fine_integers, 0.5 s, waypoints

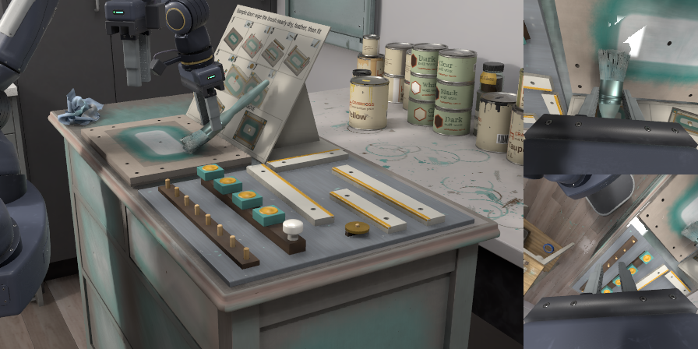R 353 -185 237, 0 0 -100, 50 86 0, 26. L 517 70 79, 18 4 -98, -21 98 0, 40. Base. Camera 243 -1307 480, 25 90 -35, 96 -27 -1
35319,-18513,23700,-8171,-30290,46,2623,51658,7002,7926,-3119,29365,323,3964,0,0,0

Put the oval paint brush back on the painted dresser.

35294,-18432,23721,-8171,-30288,59,2623,53298,10600,9390,-3126,29319,304,3018,3,2,-1
